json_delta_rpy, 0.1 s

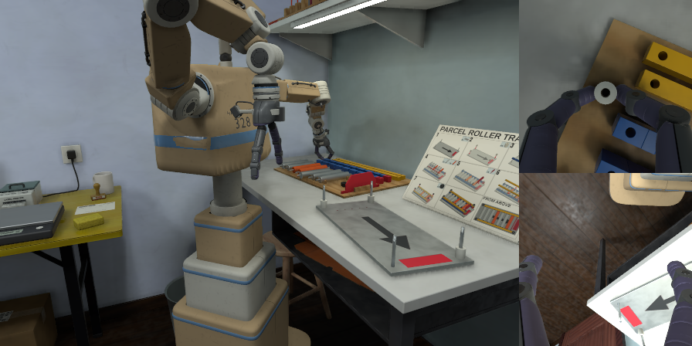R 269 -275 246, 0 0 -100, 0 100 0, 126, tips 0 -74 146, 0 74 147. L 141 842 28, 11 47 -88, 97 -24 0, 16, tips 0 17 145, 0 -16 146. Base. Camera 576 -1009 428, -40 88 -24, 92 40 -3

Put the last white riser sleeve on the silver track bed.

{"left": {"position": {"x": 0.1, "y": 0.0, "z": 10.8}, "rotation": {"roll": 0.1, "pitch": -0.2, "yaw": 0.0}, "grip": 0.00}}
